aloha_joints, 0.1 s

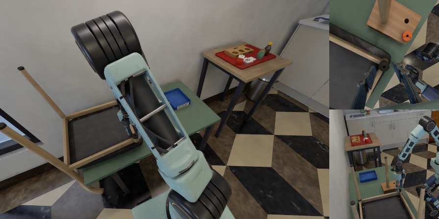R joints -23 39 -16 113 20 32 37, 472 77 131, -1 0 -100, -68 -73 0, 56. Torso joints 218. Base. Camera -6 102 795, 63 -28 -72, -41 -91 0
[-0.405, 0.674, -0.284, 1.966, 0.342, 0.553, 0.641, 0.41, 0.218, 0.000, 0.000, 0.000]

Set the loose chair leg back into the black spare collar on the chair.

[-0.414, 0.592, -0.310, 1.960, 0.292, 0.638, 0.623, 0.40, 0.218, 0.000, 0.000, 0.000]
